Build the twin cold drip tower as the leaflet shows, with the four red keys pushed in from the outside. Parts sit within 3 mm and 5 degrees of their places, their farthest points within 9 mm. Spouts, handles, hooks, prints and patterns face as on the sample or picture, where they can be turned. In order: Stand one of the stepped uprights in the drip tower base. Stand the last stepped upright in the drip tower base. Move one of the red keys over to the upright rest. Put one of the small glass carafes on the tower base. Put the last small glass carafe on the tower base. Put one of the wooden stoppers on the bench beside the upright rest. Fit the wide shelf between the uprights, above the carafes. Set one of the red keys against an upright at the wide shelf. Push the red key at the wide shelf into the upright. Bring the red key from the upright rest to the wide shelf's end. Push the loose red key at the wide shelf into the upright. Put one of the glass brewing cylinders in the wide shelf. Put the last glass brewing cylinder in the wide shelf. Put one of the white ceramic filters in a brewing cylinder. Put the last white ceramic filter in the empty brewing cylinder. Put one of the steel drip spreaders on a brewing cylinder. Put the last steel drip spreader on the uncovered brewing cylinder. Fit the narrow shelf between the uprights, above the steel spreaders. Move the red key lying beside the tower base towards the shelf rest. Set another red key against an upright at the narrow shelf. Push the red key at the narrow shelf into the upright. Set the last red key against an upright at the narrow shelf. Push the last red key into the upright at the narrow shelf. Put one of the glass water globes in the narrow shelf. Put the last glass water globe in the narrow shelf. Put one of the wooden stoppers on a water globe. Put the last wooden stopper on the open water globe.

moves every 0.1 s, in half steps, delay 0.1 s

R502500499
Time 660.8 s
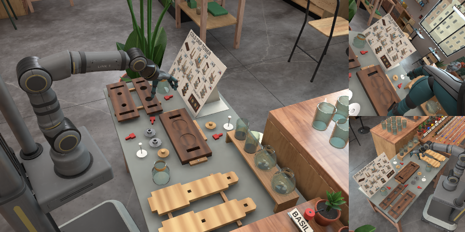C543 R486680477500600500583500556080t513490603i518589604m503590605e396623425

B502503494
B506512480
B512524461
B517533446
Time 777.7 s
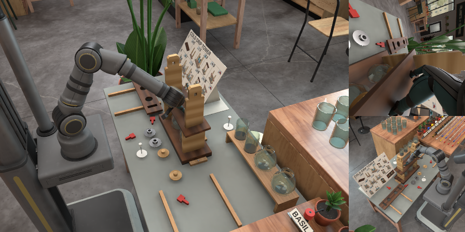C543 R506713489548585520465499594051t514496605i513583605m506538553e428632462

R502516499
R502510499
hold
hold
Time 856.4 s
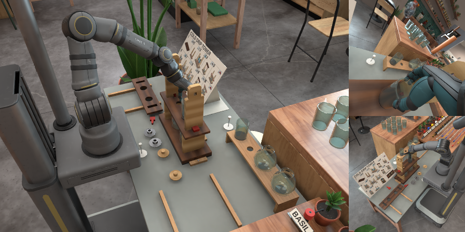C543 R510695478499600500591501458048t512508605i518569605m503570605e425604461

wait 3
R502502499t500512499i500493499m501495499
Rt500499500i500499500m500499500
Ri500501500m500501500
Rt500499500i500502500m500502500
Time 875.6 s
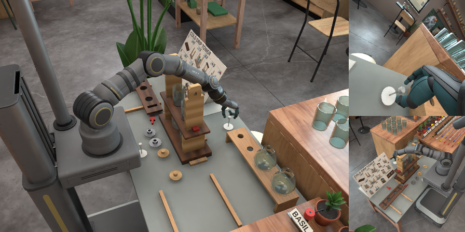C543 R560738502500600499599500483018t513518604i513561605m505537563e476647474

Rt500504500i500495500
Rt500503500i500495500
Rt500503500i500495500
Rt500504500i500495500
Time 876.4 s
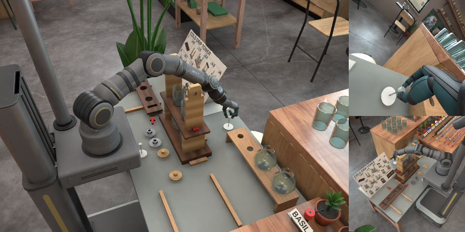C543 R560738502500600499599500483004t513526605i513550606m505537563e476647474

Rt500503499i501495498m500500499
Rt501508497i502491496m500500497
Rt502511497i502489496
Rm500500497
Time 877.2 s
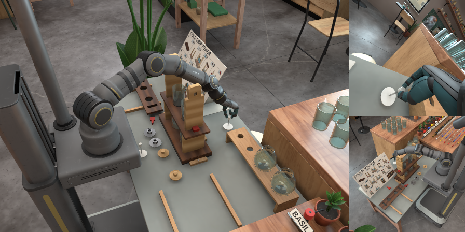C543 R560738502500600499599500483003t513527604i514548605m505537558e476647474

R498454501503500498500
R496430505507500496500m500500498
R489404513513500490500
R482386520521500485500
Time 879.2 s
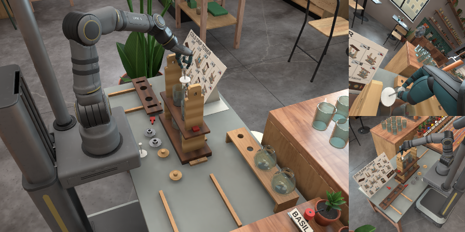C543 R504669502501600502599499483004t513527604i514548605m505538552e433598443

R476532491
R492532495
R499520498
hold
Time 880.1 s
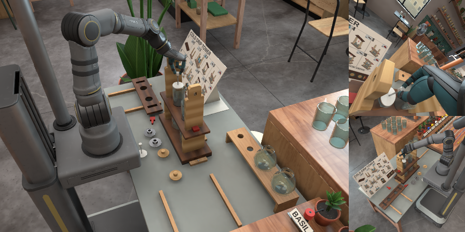C543 R500675501500600499599500483004t513527604i514548605m505538552e432598444

R502512499495498496500
R502520499
R502526499
R502534499
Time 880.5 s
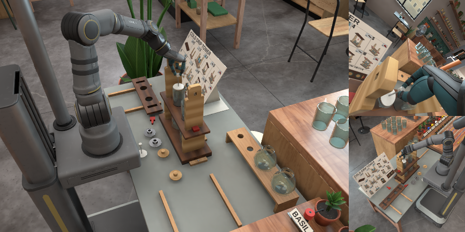C543 R500677501502600497599497484004t513527604i514548605m505538552e431598446

R502538499
R502540499
R502540496
R502540496
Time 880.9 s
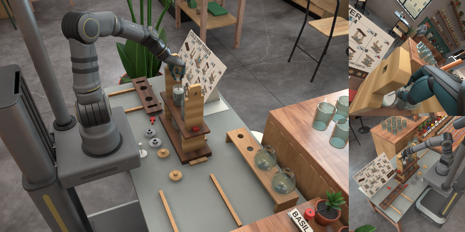C543 R500684502502600496599497484004t513527604i514548605m505538552e430600451

R502542499
R502540499
R502538499
R501530497
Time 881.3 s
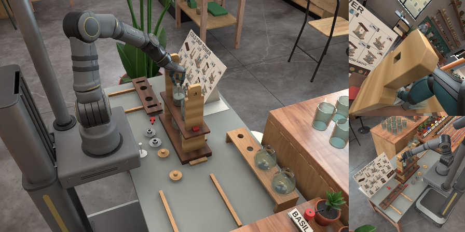C543 R501690501502600496599497484004t513527604i514548605m505538552e429601455

R502524499
R502516499
R502512499
hold
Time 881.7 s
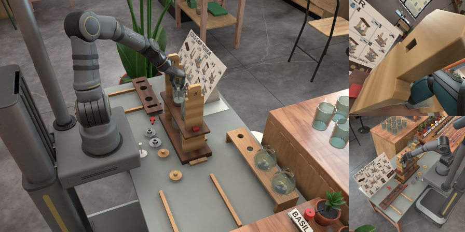C543 R501695501502600496599497484004t513527604i514548605m505538552e429603458

hold
hold
Rt501508498i501493498
Rt500503499i500498499
Rt500499500i500501500
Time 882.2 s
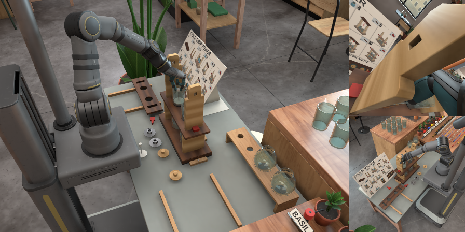C543 R501696501502600497599497484004t513527604i514549605m505538552e429603459

Rt500498500
Rt500498500i500501500
Rt500497500i500502500
Rt500497500i499503500
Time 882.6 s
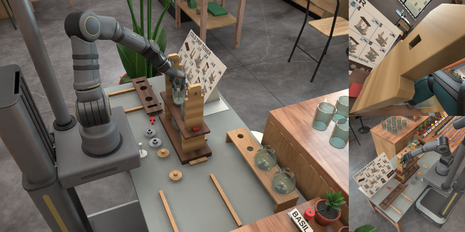C543 R501696501502600497599497484006t513525604i513550606m505538552e429603459

Rt500496500
hold
Rt500495501i500503500
Rt500494501i500504500
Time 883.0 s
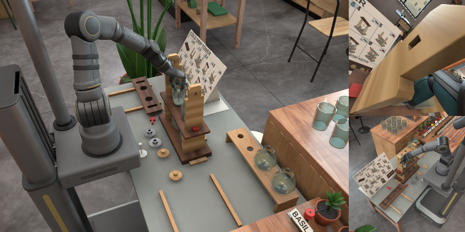C543 R501696501502600497599497484007t513525604i513551605m505538552e429603459

R502498499
Ri500505500
R502498499t501494501i500505501
hold
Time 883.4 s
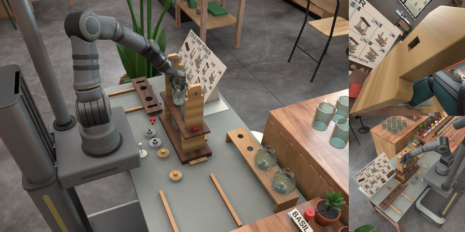C543 R501695501502600497599497484009t513524604i513552604m505538552e429603459

Rt500494500i499505501
R502498499
R502492499
R499482498t500493501
R495464499t499498501i500502501m500498510
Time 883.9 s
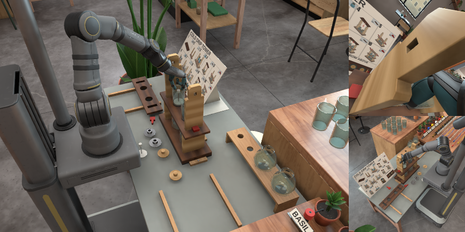C543 R501695501502600497599497484011t514522604i513553605m505538552e429603458

R482450501t499505500i500495499m500498509
R452456505499500498500t500511498i501490497m500499505
R421474508t500512497i501489497m500500498
R396496509t500499501i500504501m500500502
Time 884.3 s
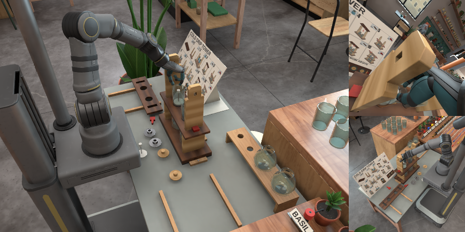C543 R496687502503600497599497484003t513526603i513549604m505536560e429599450

R390508507i499508502m500500502
R402514503m500501503
R417514501
R441510498t500499500m500500501
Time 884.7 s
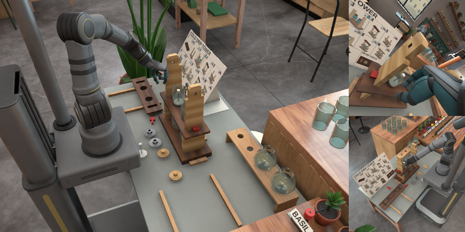C543 R478688503504600496599496484009t513524605i513555605m505536561e428598445

R462506499m500500501
R483502499
R495500499
hold
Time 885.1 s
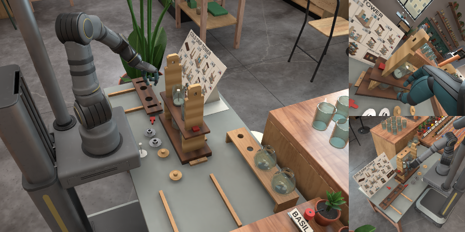C543 R471690503504600496599496484010t513523605i513555605m505536562e427598445

hold
hold
B499503500
B495511500
B490523500
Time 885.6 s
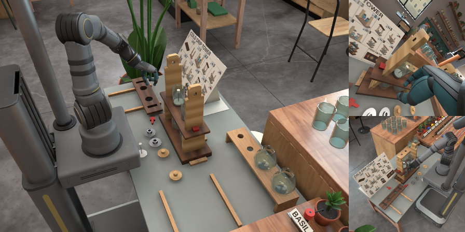C543 R470689504503600496599496484010t513523605i513555605m505537562e426598446

B484536500
B480547500
B477555500
B475560500
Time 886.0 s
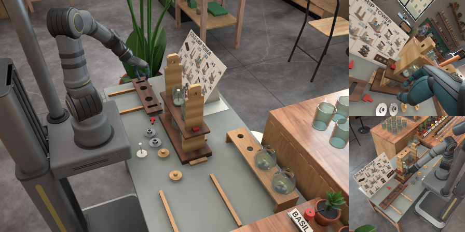C543 R457689518503600496599496484010t513523605i513555605m505537562e413598459

B473562500
B473562500
B474560500
B477554500
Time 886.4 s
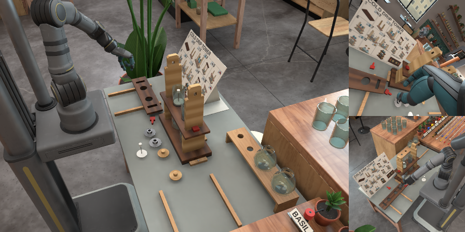C543 R438689538503600496599496484010t513523605i513555605m505537562e395598479

B481545500
B485534500
B490523500
hold
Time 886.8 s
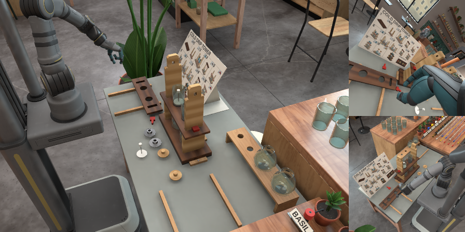C543 R427690550503600496599496484010t513523605i513555605m505537562e384598491

hold
hold
hold
hold
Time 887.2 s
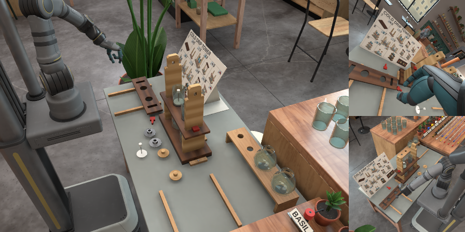C543 R427689550503600496599496484010t513523605i513555605m505537562e383598491

hold
hold
R509492495500502500500t500497500i500503500
R518488491500506500500t500493500i500507500
R537484480500514500500
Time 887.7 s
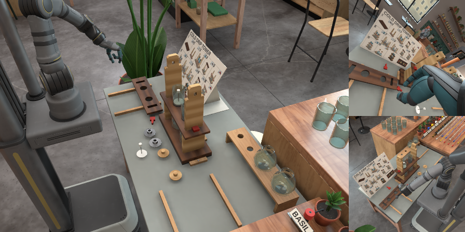C543 R427689550503600496599496483012t513522605i513557605m505537562e384598491

R557490466499520498500
R574502444498528497500
R583516425497534495500
R583528409497540495500
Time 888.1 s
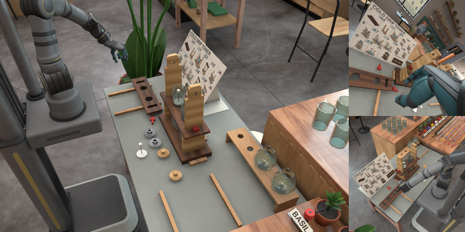C543 R435688545504600495596495474020t513517605i513562605m505537562e385598490

R575534399496542493500
R565536394496544493500
R555536390496544493500
R545536389499546494500e501510532
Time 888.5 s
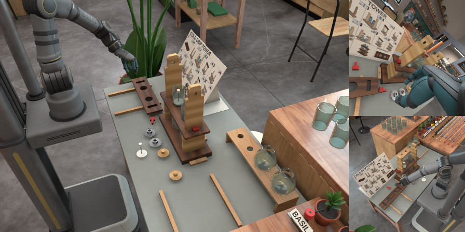C543 R448693529505600492587491452020t513517605i513562605m505537562e386598493

R538536389499546494500e500512535
R532536390501546495500
R529536389502544496500
R524538388506544499500
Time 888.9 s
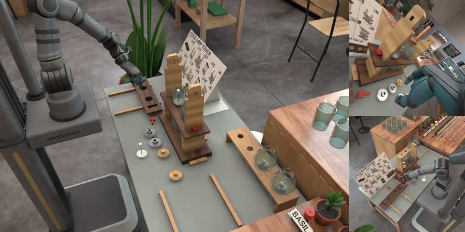C543 R455699510506599490570488430020t513517605i513562605m505537562e387600499

R519538388507544500500
R515540389510544501500
R512542388510544501500
R507548386511544503500
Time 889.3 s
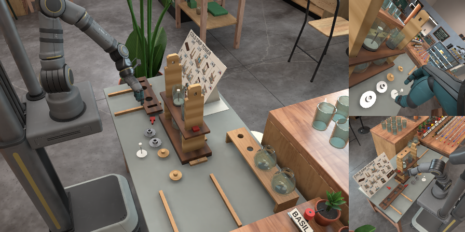C543 R458706491504600493550491414020t513517605i513562605m505537562e391602503

R504554386509544504500
R500564391509542504500
R498572399507540503500
R497578425504532502500
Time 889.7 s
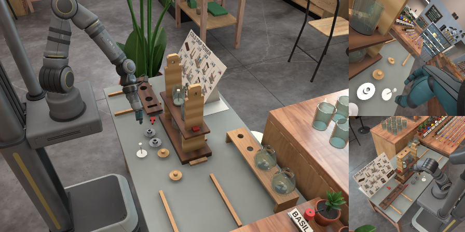C543 R459717470501600499523498403020t513517605i513562605m505537562e406609510

R497578453503524501500
R498564478
R499546491
R501524497
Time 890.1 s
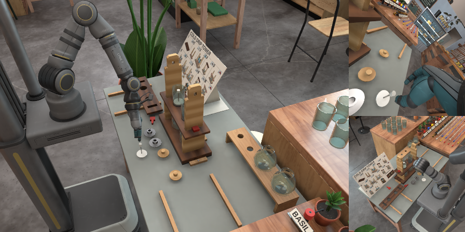C543 R458729462500600500509500400020t513517605i513562605m505537562e418618514

hold
hold
hold
R500506500
R500514500499500503500
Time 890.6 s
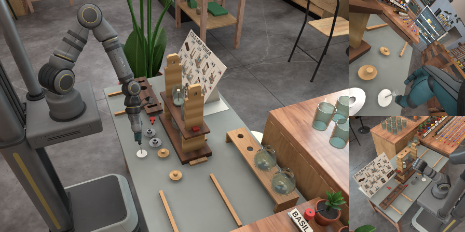C543 R458731462500600500509500400020t513517605i513562605m505537562e418619514

R500524500
R500530500
R500530500
R499526498
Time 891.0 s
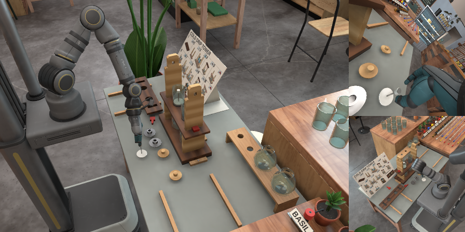C543 R458735462499600500509500400020t513517605i513562605m505537562e421622515

hold
hold
hold
Rt500504500i500498500
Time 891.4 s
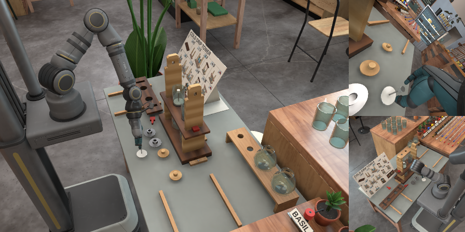C543 R458738462499600500509500400020t513517605i513562605m505537562e422625517

Rt500506500i500496500
R502500499i500496500
Rt500505500i500496500
Rt500505500i500496500
Ri500496500
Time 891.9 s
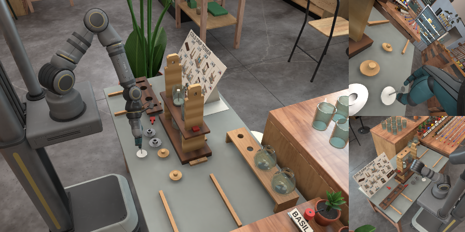C543 R458738462499600500509500400012t513522605i513558605m505537562e422625516

Rt500504500i500496500
Rt500504500i500496500
Rt500505500i500496500
Rt499505500i500495500
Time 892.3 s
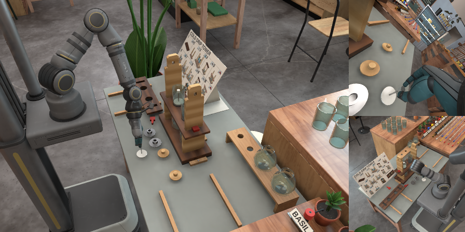C543 R458738462499600500509500400004t513528605i513553605m505537562e422625516

Rt500501500i500499500
Rt501505498i501495498m500500499
Rt501509497i501492497m500500497
Rt501511496i502490497
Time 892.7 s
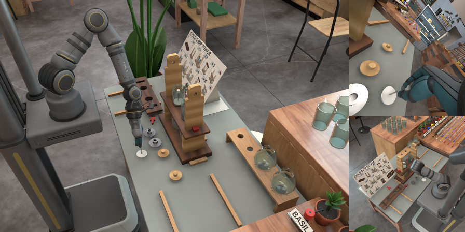C543 R458738462499600500509500400002t513529605i513552605m505537562e422625516

Rm500500497
Rt501511496i502490497m500500497
R500498500
R500490500m500500497
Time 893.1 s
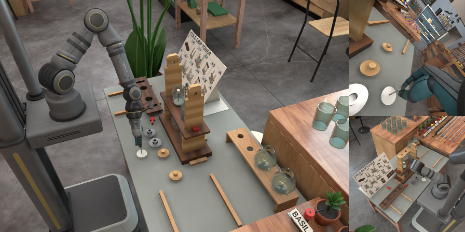C543 R458738462499600500509500400001t513530604i514552605m506537558e422625516

R503476501
R510452501500494500500
R520430502499488503500t501510497i501489496m500500498
R532406507497480507500
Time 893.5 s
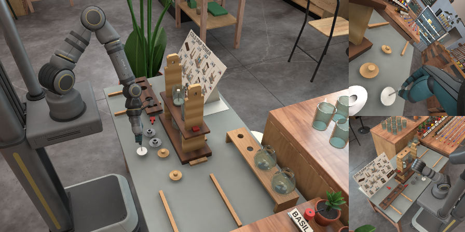C543 R459733462499600500511500401001t513530604i514552605m506537556e420622515

R544390511494476510500e447426446
R555380514491470512500m500501498e447430439
R560378515492468514500
R565380515492466514500
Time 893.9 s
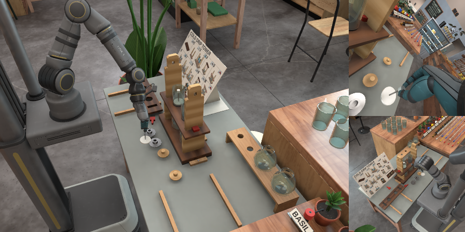C543 R466715464494600496526498403002t513530604i513551605m506537554e412610507

R568382516496466512500
R571384518498464508500
R575386520502462503500
R579390523506462499500
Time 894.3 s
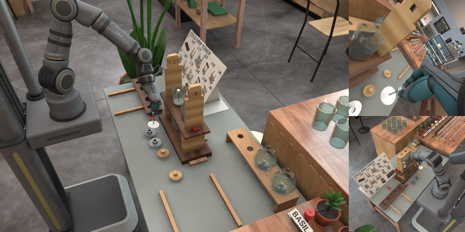C543 R479692467489599492548499412002t513530604i513551605m506538553e404601494

R583394522510460494500
R590402526512462488500
R595410527511462487500
R601428533509466488500
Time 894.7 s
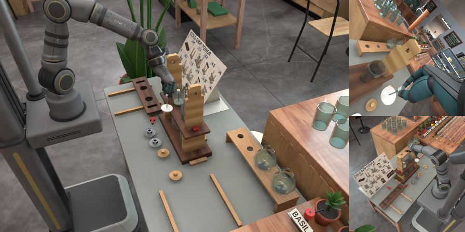C543 R494675471495600496566501425002t513530604i513551605m506538553e403600489

R599450534508470490500
R582486528506478494500
R558516519502486496500
R528532509
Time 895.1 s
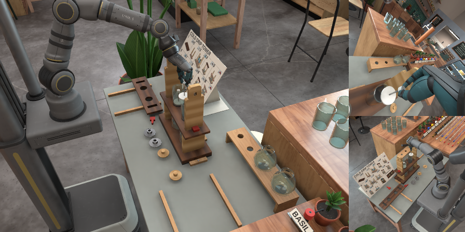C543 R507669476499600499576500435002t513530604i513551605m506538553e409602492

R512532504
R502520499
R500510500502500499500
hold
